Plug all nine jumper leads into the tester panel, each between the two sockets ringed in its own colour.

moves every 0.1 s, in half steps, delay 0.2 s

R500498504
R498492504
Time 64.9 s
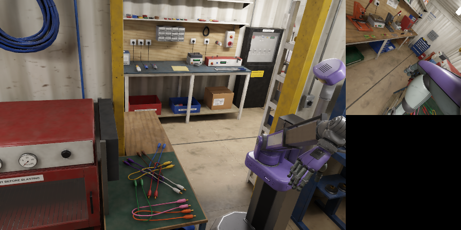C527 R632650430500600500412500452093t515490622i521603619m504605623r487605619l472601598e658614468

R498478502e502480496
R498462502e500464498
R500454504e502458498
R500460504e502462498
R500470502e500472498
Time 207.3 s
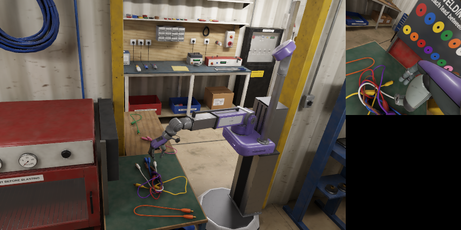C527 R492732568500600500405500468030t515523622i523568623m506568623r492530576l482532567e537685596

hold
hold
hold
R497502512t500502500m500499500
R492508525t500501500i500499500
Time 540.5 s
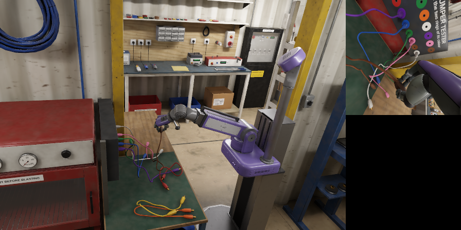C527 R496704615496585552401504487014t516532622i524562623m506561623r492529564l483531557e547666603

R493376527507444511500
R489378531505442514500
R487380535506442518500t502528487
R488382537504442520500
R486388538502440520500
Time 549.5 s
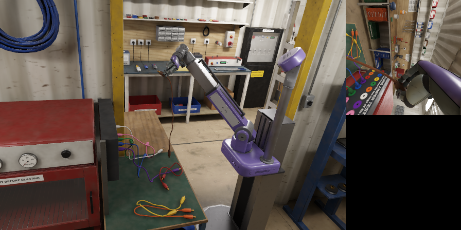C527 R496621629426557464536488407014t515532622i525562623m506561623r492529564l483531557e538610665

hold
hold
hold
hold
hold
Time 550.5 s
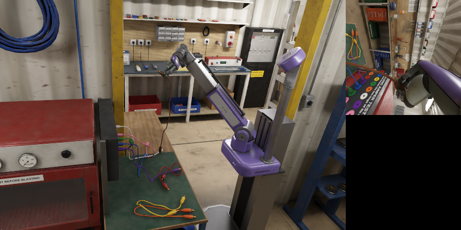C527 R496621629426557464536488407014t515532622i525562623m506561623r492529564l483531557e538610665

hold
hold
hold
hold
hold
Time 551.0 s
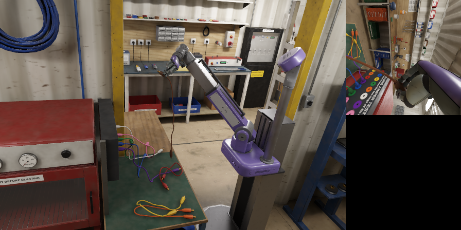C527 R496621629426557464536488407014t515532622i525562623m506561623r492529564l483531557e538610665

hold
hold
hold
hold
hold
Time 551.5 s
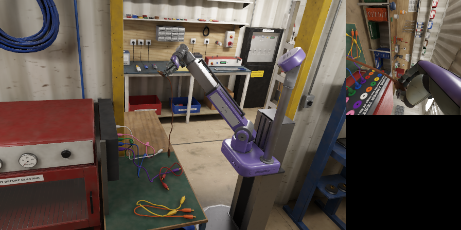C527 R496621629426557464536488407014t515532622i525562623m506561623r492529564l483531557e538610665

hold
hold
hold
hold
Rt504529487
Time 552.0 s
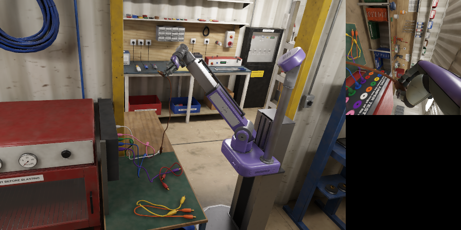C527 R496621629426557464536488407014t515532622i525562623m506561623r492529564l483531557e538610665

hold
hold
hold
hold
hold
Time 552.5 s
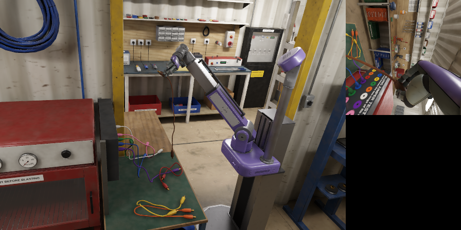C527 R496621629426557464536488407014t516532622i525562623m506561623r492529564l483531557e538610665

hold
hold
hold
hold
hold
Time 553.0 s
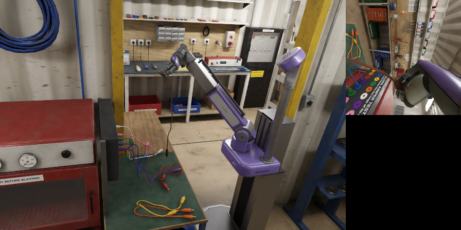C527 R496621629426557464536488407014t516532622i525562623m506561623r492529564l483531557e538610665

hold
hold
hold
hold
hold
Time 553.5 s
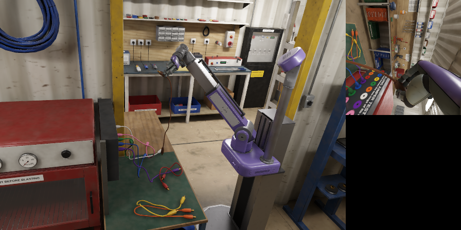C527 R496621629426557464536488407014t516532622i525562623m506561623r492529564l483531557e538610665

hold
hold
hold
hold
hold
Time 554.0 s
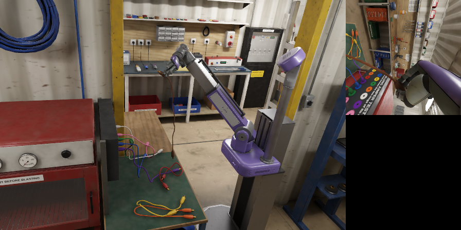C527 R496621629426557464536488407014t516532622i525562623m506561623r492529564l483531557e538610665

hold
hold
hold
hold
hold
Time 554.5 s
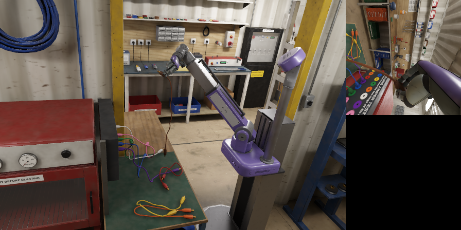C527 R496621629426557464536488407014t516532622i525562623m506561623r492529564l483531557e538610665

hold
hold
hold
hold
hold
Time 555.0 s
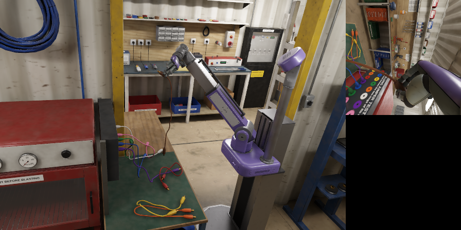C527 R496621629426557464536488407014t516532622i525562623m506561623r492529564l483531557e538610665

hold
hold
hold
Rt502528486
hold
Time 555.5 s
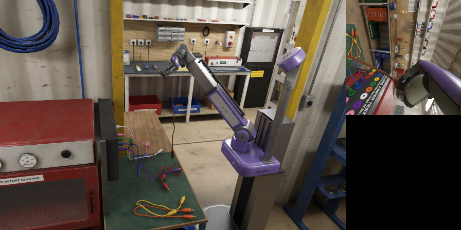C527 R496621629426557464536488407014t516532622i525562623m506561623r492529564l483531557e538610665

hold
hold
hold
hold
hold
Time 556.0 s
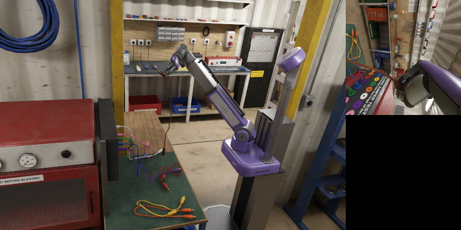C527 R496621629426557464536488407014t515532621i525562623m506561623r492529564l483531557e538610665

hold
hold
hold
hold
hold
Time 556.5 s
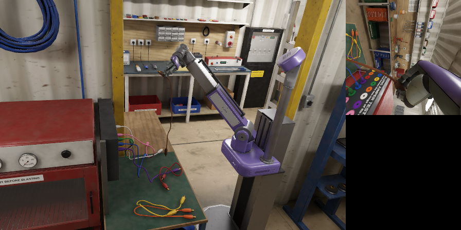C527 R496621629426557464536488407014t515532621i525562623m506561623r492529564l483531557e538610665

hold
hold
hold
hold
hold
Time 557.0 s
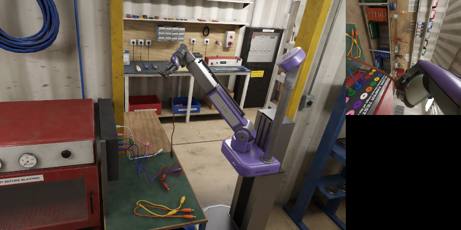C527 R496621629426557464536488407014t515532621i525562623m506561623r492529564l483531557e538610665

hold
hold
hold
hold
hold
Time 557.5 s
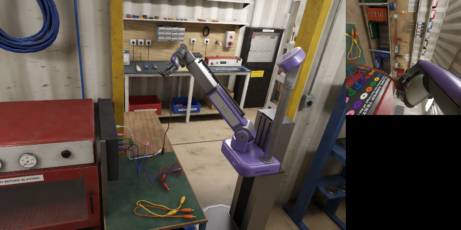C527 R496621629426557464536488407014t515532621i525562623m506561623r492529564l483531557e538610665

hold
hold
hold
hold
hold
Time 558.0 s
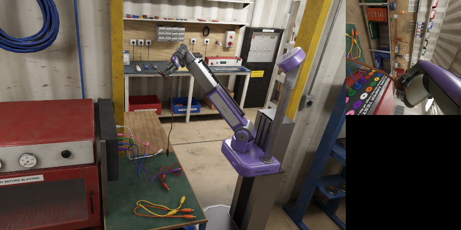C527 R496621629426557464536488407014t515532621i525562623m506561623r492529564l483531557e538610665

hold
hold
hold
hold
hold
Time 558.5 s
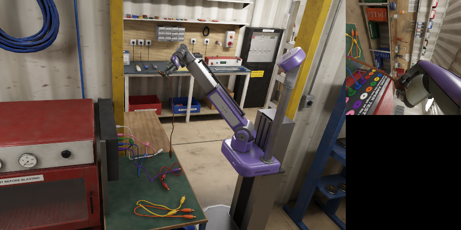C527 R496621629426557464536488407014t515532621i525562623m506561623r492529564l483531557e538610665

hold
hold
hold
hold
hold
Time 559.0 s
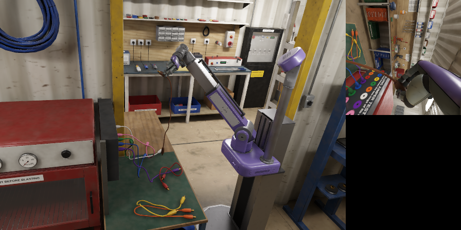C527 R496621629426557464536488407014t515532621i525562623m506561623r492529564l483531557e538610665

R498506504506500497500
R495516507512500495500
R483536508519502490500
R471558509525504486500
R454580502527504483500
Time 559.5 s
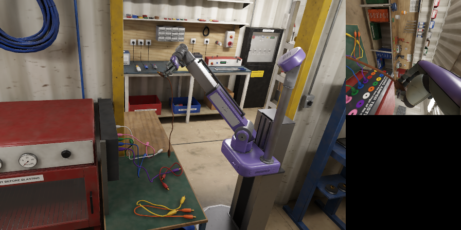C527 R495623630427560467535492407014t515532621i525562623m506561623r492529564l483531557e536610664

R439596494525504486500
R430604485521504488500
R428606481515504491500
R428602481513504493500
R426604479511504493500
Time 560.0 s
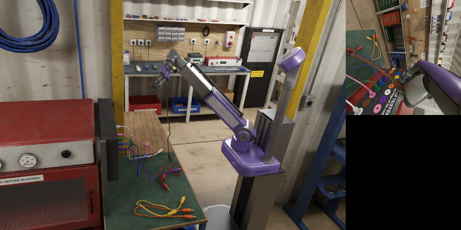C527 R481647629435574483532507406014t515532621i525562623m506561623r492529564l483531557e520622657

R426602479509504493500
R426604479510504495500
R425604477510504495500
R425604477510504495500
R425602477510504495500
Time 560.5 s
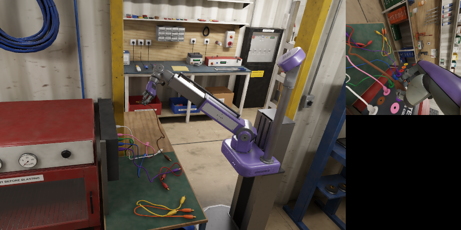C527 R462674624439579492530514406014t515532621i525562623m506561623r492529564l483531557e502642648

R425602477508504495500
R425604477508504495500
R430602479508504495500
R440590484506504497500
R454574486504502500500
